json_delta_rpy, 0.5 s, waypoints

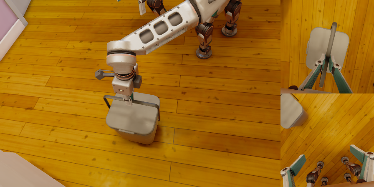R 495 -8 458, 0 0 -100, 0 -100 0, 144. L 754 248 293, 5 -7 -100, -84 -54 0, 13. Camera 917 623 945, -27 -47 -84, -74 66 -13

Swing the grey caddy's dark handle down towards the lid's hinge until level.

{"right": {"position": {"x": 0.0, "y": -0.1, "z": 0.0}}, "left": {"position": {"x": -22.4, "y": -14.5, "z": -2.9}, "rotation": {"roll": 0.8, "pitch": -0.9, "yaw": -0.1}}}
